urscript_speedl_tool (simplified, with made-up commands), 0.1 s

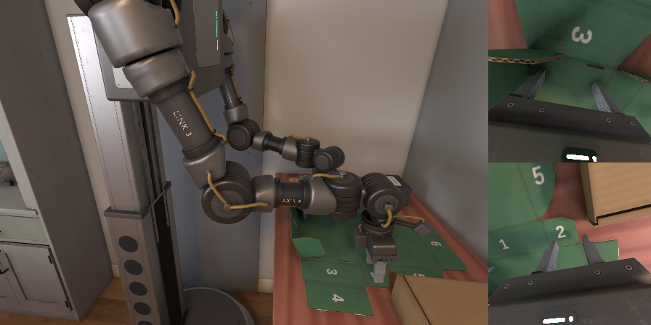R 314 468 469, 17 98 3, -14 6 -99, 46. L 259 499 726, 0 100 0, 99 0 -15, 90. Base. Camera 513, 0 38 92, 100 0 0

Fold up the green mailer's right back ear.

right: speedl(in_tool([0.009, -0.006, 0.082, 0.02, -0.42, -0.14]), a=5)
right: rq_move(149)
left: speedl(in_tool([0.000, 0.000, 0.000, 0.00, 0.00, 0.00]), a=5)
left: rq_move(46)
set_base([0.000, 0.000, 0.00])
